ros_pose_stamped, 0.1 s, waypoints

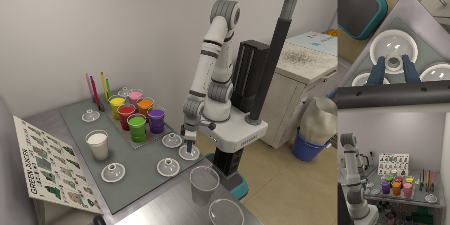R 354 137 58, 0 0 -100, 67 74 0, 31. Base. Camera 803 656 757, -43 -68 -59, -84 54 1
pose: {position: {x: 0.3535, y: 0.1372, z: 0.0577}, orientation: {x: 0.358, y: 0.934, z: 0.001, w: 0.001}}
gripper: {position: 0.0307}
base: {forward: 0.0000, left: 0.0000, turn_left: 0.000}

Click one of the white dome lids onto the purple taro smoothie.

pose: {position: {x: 0.3598, y: 0.1090, z: 0.1177}, orientation: {x: 0.357, y: 0.934, z: 0.000, w: 0.002}}
gripper: {position: 0.0277}
base: {forward: -0.0008, left: 0.0000, turn_left: 0.000}
